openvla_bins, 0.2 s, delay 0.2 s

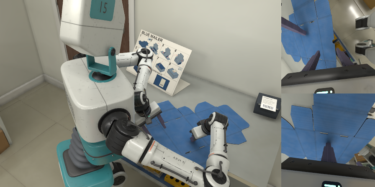R 259 225 1227, -20 44 87, -91 25 -34, 0. L 79 182 1229, 37 61 70, -83 56 -6, 72. Base. Camera 951, 1 -79 -61

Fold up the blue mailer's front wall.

128 129 128 128 128 128 0 128 129 128 128 128 128 143 128 128 128
